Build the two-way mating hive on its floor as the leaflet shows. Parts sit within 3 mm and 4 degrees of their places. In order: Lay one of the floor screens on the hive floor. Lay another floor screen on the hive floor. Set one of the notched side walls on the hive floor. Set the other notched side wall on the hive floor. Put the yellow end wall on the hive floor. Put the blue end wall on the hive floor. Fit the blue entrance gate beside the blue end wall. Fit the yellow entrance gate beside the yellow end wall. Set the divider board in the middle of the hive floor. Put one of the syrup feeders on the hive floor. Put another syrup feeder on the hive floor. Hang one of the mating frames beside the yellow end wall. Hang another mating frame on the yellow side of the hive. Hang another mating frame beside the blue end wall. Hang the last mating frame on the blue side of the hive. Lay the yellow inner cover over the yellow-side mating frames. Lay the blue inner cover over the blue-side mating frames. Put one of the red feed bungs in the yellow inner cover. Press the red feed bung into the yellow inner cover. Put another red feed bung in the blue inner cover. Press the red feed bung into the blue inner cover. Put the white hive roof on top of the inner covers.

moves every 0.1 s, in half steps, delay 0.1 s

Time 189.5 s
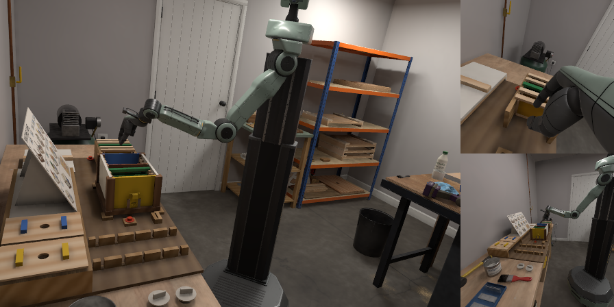C517 R387620634462593499460485590010t519535649i521577650m508552590r487549580e506590631

R460518596491500496500
R460518596491500496500
R459522594491500496500
R461526592491500496500
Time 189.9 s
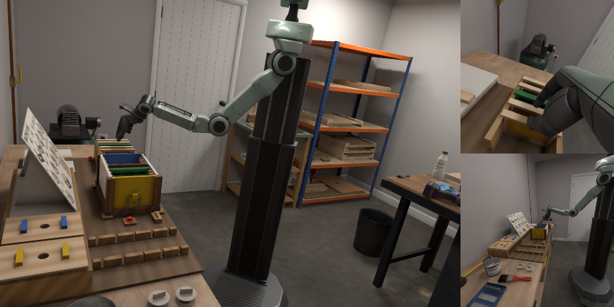C517 R378624656466594492459493591010t519535649i521577650m508552590r487549580e499586641

R465526578493500496500
R475526559493502496500
R486526531495502497500
R494524510
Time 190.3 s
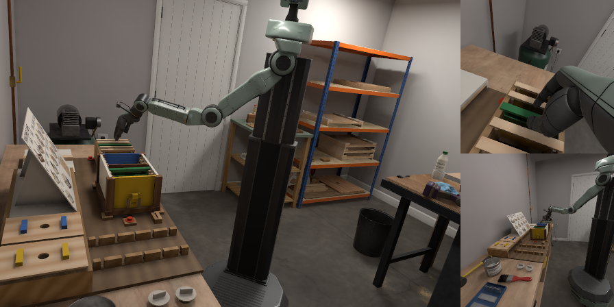C517 R370630673469594485459501591010t519535649i521577650m508552590r487549580e490578649

R499514498500500500500
hold
hold
hold
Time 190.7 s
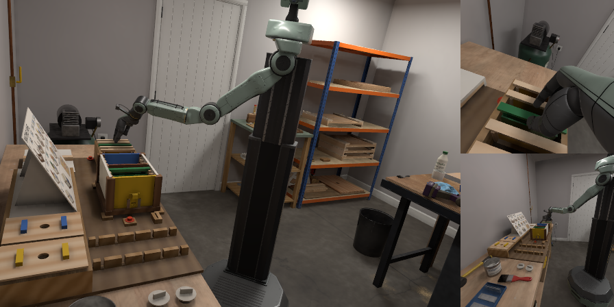C517 R369633674470594484459502591010t519535649i521577650m508552590r487549580e489576650

R502514499
R504528499500498500500
R504532499
R502526499
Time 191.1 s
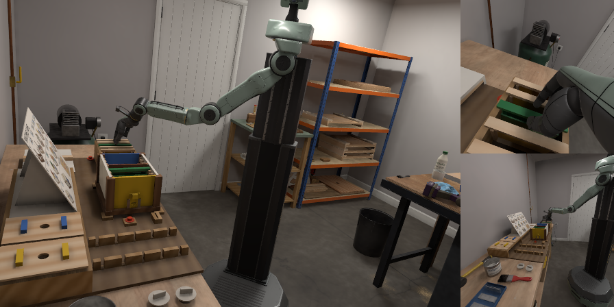C517 R370636674470594484459502591010t519535649i521577650m508552590r487549580e489577650

R500516500
hold
hold
Rt500502500i500498500
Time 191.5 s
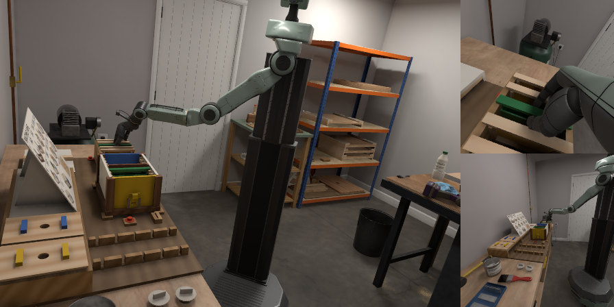C517 R370640674470594484459502591010t519535649i521577650m508552590r487549580e489577651

Rt500505500i500495500
Ri500495500
Rt500504500i501494500
Ri501496499
Rt501509497i502490496m500500497r500500497
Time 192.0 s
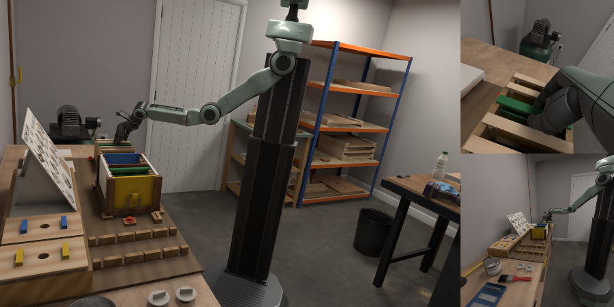C517 R370640674470594484459502591005t519539649i521573651m508552590r487549580e489577651

Rt502516494i503484494m500499496r500500496
Rt502518494i503484494
Ri502484494m500500496r500500497
Rm500500496r500500497
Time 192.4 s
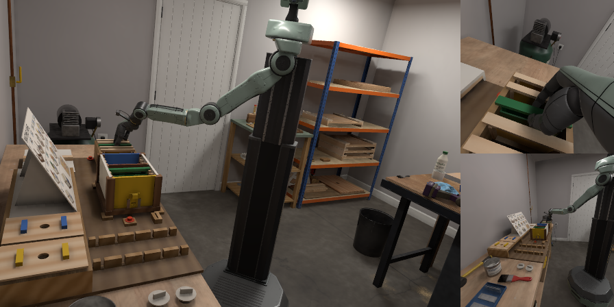C517 R370640674470594484459502591002t519540648i522571650m508552586r487549576e489577651

Rm500500496r500500497
Rm500500496r500501497
Rm500500496r500501497
R500496500
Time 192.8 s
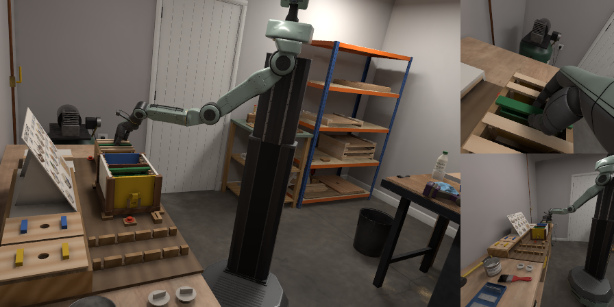C517 R370640674470594484459502591003t519540648i521571650m508552581r487549573e489577651

R500480500m500501497r500501497
R502462499
R502452499
R502446499t503517495m500501498r500501498
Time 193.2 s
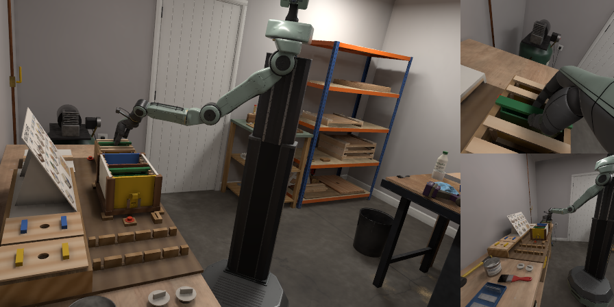C517 R370636674470594484459502591003t519540648i521571650m508553577r487551569e489577650

R502444499
R500444500
R500444500
R500444500
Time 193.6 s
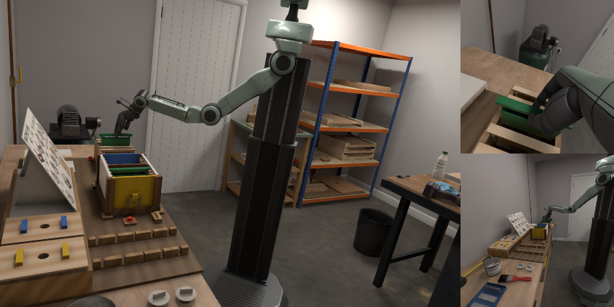C517 R370624674470594484459502591003t519540648i521571650m508554575r487552567e489577650

R501450496
R501456487
R507462465
R517466441
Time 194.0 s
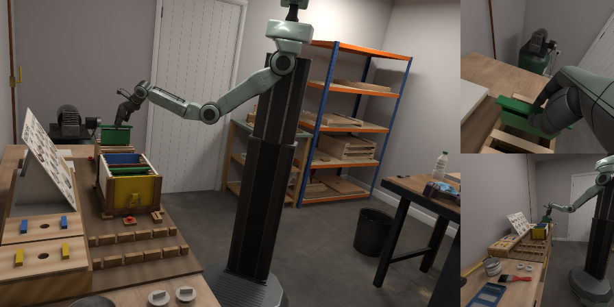C517 R370613672470594484459502591003t519540648i521571650m508554575r487552567e488576650

R526470420
R533470408
R536474405
R538476405
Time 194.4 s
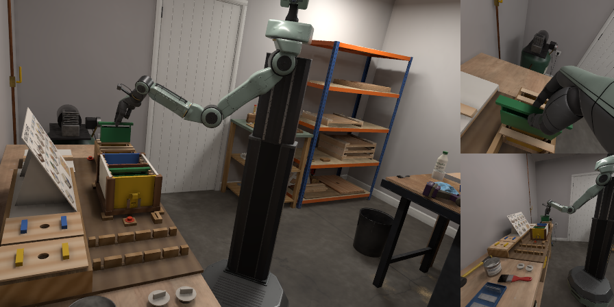C517 R375606656469594484459502591003t519540648i521571650m508554575r487552567e491579642

R540480404
R541482406
R541482406
R543484405
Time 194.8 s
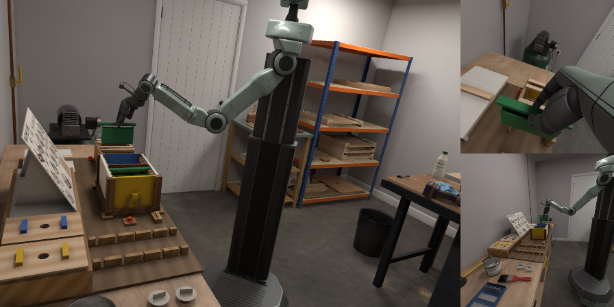C517 R384601636469594484459502591003t519540648i521571650m508554575r487552567e496582633

R545486405
R545488405
R545492405
R545494405
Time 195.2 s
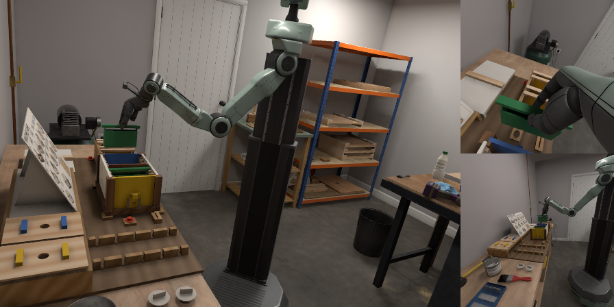C517 R394597615469594484459502591003t519540648i521571650m508554575r487552567e500584623

R545498407
R546500409
R542506420
R533512439
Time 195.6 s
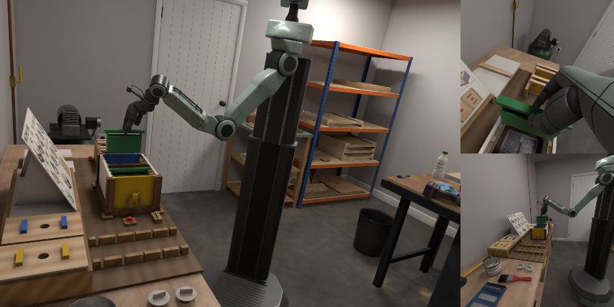C517 R404597594469594484459502591003t519540648i521571650m508554575r487552567e505584614

R521518463
R510520485
R503512497
R500502500
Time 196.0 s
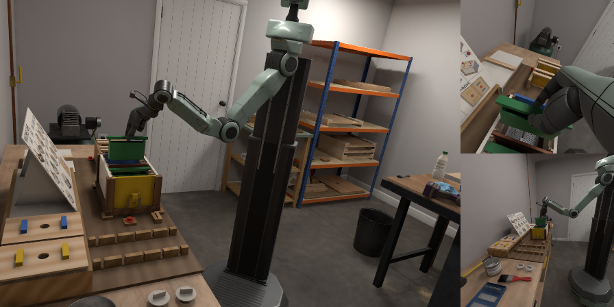C517 R409601585470594485459502591003t519540648i521571650m508554575r487552567e508585610

hold
hold
R500516500500502500500
R502534499498504501500
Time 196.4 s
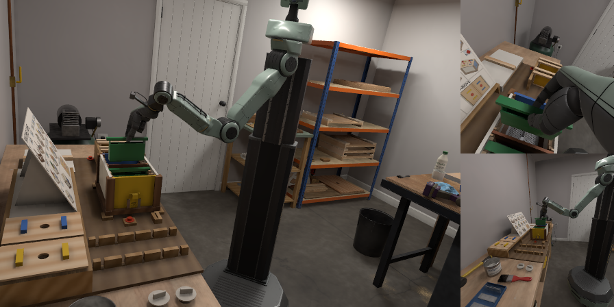C517 R409601585470594484459502591003t519540648i521571650m508554575r487552567e508585610

R502554499
R500568500
R502572499
R502568499
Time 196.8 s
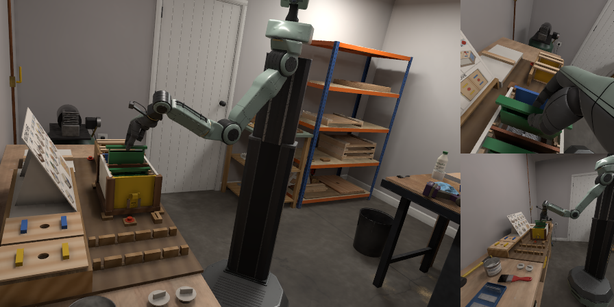C517 R409612585469594484460503592003t519540648i521571650m508554575r487552567e511587612

R502554499
R500538500
R500524500
R502518501
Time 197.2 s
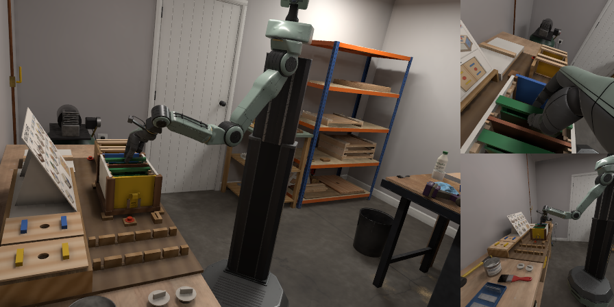C517 R409625584469594484460503592003t519540648i521571650m508554575r487552567e513590613

R501510502
hold
hold
R502500499
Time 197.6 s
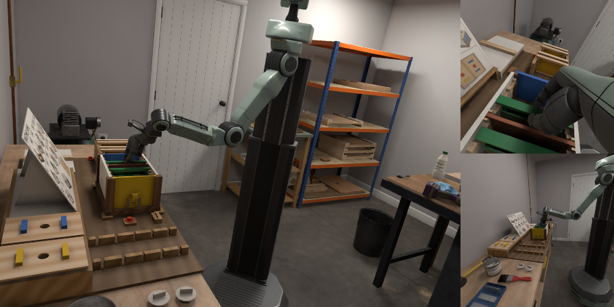C517 R409628585469594484460503592003t519540648i521571650m508554575r487552567e514590614

hold
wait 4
Rt502509498i501492498
Rt500501500i500499500
Rt500499500i500501500
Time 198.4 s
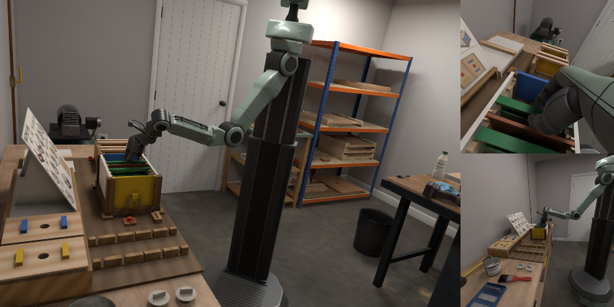C517 R409628585469594484460503592004t520540648i521572650m508554575r487552567e514590614

hold
Rt500499500i500501500
Ri500501500
Rt500499500
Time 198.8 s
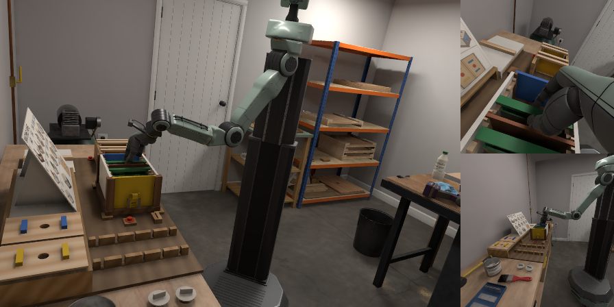C517 R409628585469594484460503592007t519537649i521573650m508554575r487552567e514590614

hold
hold
hold
R500500500498500499500
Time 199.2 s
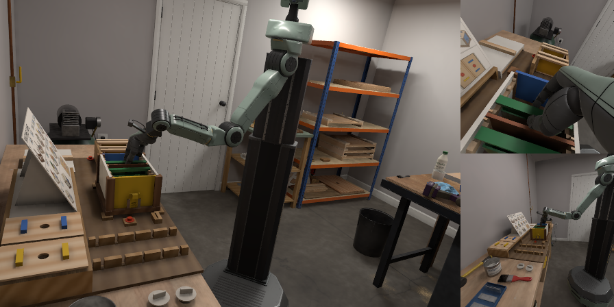C517 R409628585469594484460503592008t519537649i521574650m508554575r487552567e514590614

R501498502493500496500
R499494504485500492500i499501500m500500502r500498505
R497492505478500489500r500498506
R495492505476500488500i500501500m500500502
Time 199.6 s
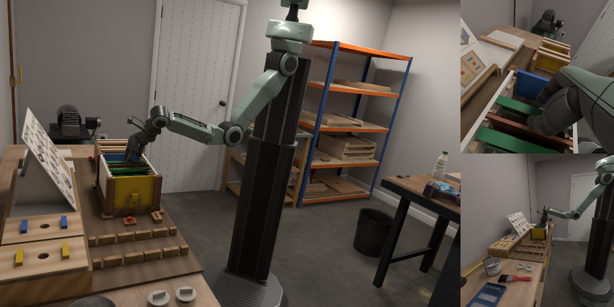C517 R409627585473593476461512591008t519537649i521575650m508554576r487550570e513590615

R496494507476500488500i500501500m500497505r500499504
R497492505476500488500m500497506r500499505
R497492505476500488500m500497507r500499505
R499494502481500491500r500500504
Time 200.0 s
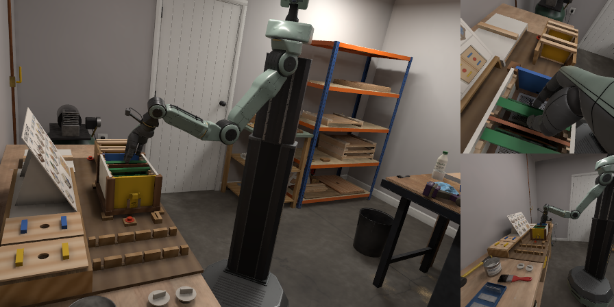C517 R409625585482590460463532587008t519537649i521576650m508551582r487549576e510589619

R503496495488500495500m500502505
R506498490t500499500m500502504
R507500488m500502504
R505500488
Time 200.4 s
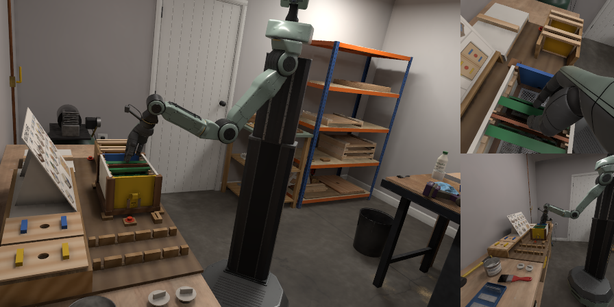C517 R410625584485587453464540585009t519536649i521576650m508552588r487549579e508589620

R503500495
hold
hold
hold
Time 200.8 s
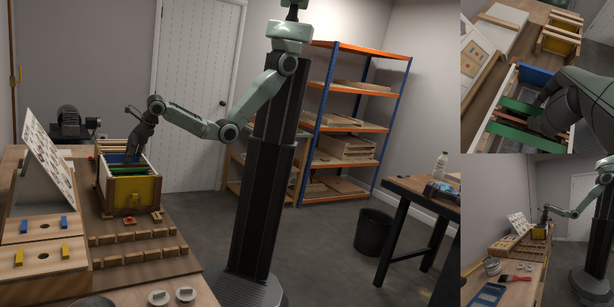C517 R410625583485587453464540585009t519536649i521576650m508552590r487549579e509589620

R499486502i500501500
R496472509r500500501
R491470521502500501500
R485476537505500503500
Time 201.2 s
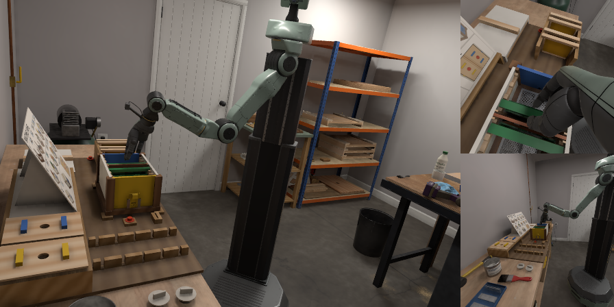C517 R410621584485587453464539585010t519536649i521577650m508552590r487549580e508588620

R476484558507500504500
R467490577510500508500
R464496589511502509500
R463502593511502509500
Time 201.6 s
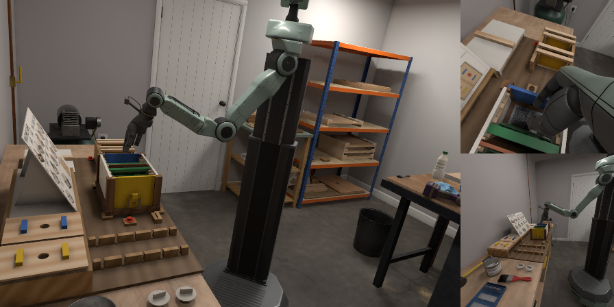C517 R403618599481589459463532587010t519536649i521577650m508552590r487549580e506588624

R463506593513500509500
R463508593513500511500
R463512593511502511500
R463516593513502511500
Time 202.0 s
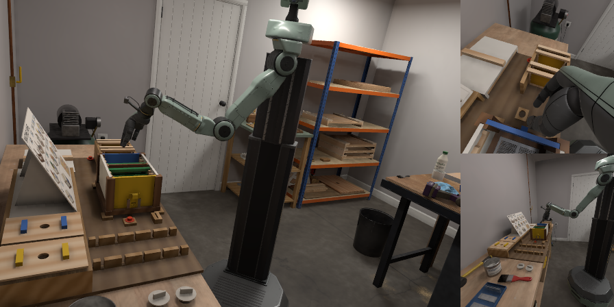C517 R395619620474591467461522589010t519536649i521577650m508552590r487549580e505589631

R463518591513502511500
R463520591513502511500
R464524589513502511500
R465526584511502511500
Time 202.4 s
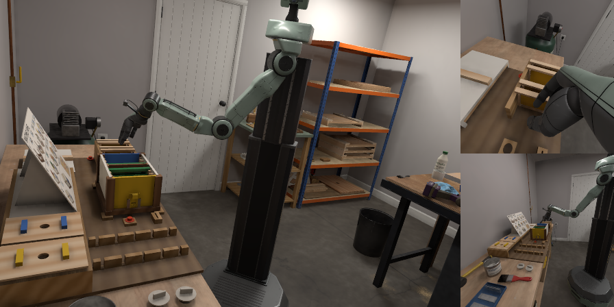C517 R386624640468591475460511591010t519536649i521577650m508552590r487549580e504589637

R469528570511500509500
R477528554510500508500
R488526530506502507500
R496524509
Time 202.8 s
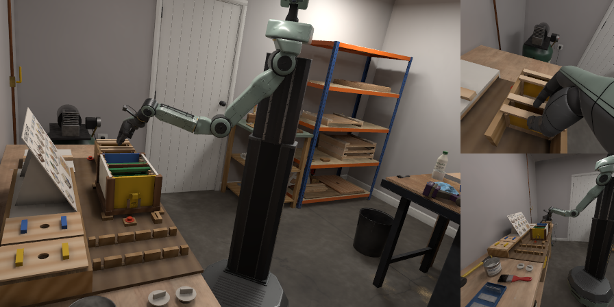C517 R379630655462591482460502592010t519536649i521577650m508552590r487549580e502588642

R500516500
hold
hold
hold
hold
